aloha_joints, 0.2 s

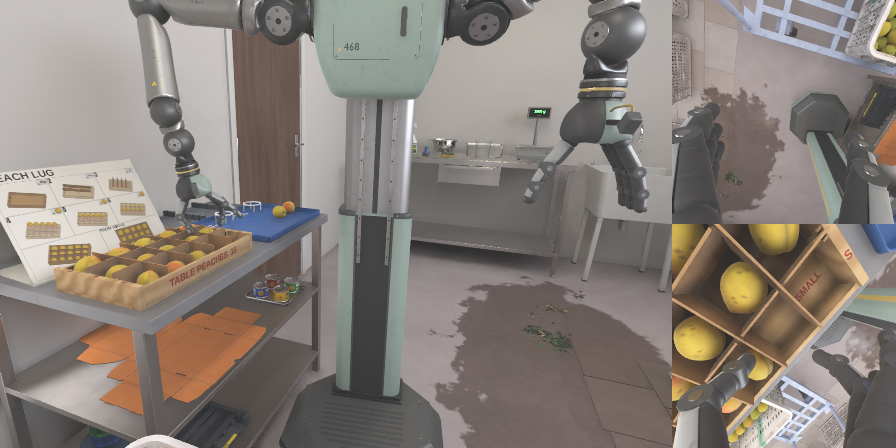R joints -20 101 -52 118 -24 -6 -22, 137 -457 117, -14 17 -98, -57 79 21, 60, tips 0 -40 145, 23 96 134, 0 38 146, -23 96 134. L joints -44 131 17 120 -47 9 -125, 431 365 303, 0 0 -100, 0 -100 0, 126, tips 0 76 145, 23 -74 147, 0 -74 147, -23 -74 147. Torso joints 937. Base. Camera 1098 89 421, -95 -17 -27, -18 98 2
[-0.768, 2.278, 0.294, 2.097, -0.822, 0.150, -2.177, 1.00, 0.000, 0.076, 0.145, 0.023, -0.074, 0.147, 0.000, -0.074, 0.147, -0.023, -0.074, 0.147, -0.344, 1.756, -0.907, 2.064, -0.420, -0.101, -0.389, 0.48, 0.000, -0.040, 0.145, 0.023, 0.096, 0.134, 0.000, 0.038, 0.146, -0.023, 0.096, 0.134, 0.937, 0.000, 0.000, 0.000]

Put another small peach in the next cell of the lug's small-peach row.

[-0.769, 2.278, 0.294, 2.096, -0.821, 0.151, -2.177, 1.00, 0.000, 0.076, 0.145, 0.023, -0.074, 0.147, 0.000, -0.074, 0.147, -0.023, -0.074, 0.147, -0.400, 1.790, -1.025, 2.102, -0.273, -0.127, -0.488, 0.48, 0.000, -0.040, 0.145, 0.023, 0.102, 0.130, 0.000, 0.039, 0.146, -0.023, 0.102, 0.130, 0.937, 0.000, 0.000, 0.000]
